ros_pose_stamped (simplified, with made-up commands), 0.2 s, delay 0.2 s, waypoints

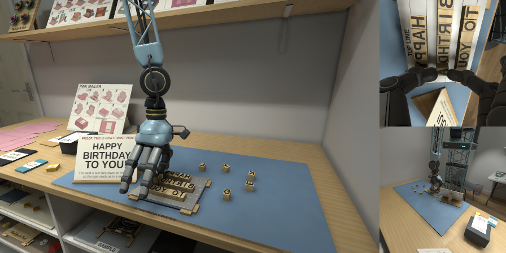R 494 58 49, -14 2 -99, -98 15 14, 16, tips 0 -21 158, 30 113 166, 0 18 160, -30 112 166. Camera 16 -167 374, 92 22 -31, 23 -97 -3
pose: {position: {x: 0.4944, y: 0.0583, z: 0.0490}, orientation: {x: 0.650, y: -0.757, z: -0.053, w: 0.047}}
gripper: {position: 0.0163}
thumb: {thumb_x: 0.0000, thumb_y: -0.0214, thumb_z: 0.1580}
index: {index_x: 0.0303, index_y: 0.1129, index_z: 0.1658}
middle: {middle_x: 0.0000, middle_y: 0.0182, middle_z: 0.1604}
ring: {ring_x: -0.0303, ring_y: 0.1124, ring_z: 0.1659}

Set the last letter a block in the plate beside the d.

pose: {position: {x: 0.4943, y: 0.0560, z: 0.0444}, orientation: {x: 0.650, y: -0.757, z: -0.055, w: 0.045}}
gripper: {position: 0.0014}
thumb: {thumb_x: 0.0000, thumb_y: -0.0216, thumb_z: 0.1574}
index: {index_x: 0.0303, index_y: 0.1139, index_z: 0.1654}
middle: {middle_x: 0.0000, middle_y: 0.0149, middle_z: 0.1591}
ring: {ring_x: -0.0303, ring_y: 0.1142, ring_z: 0.1657}
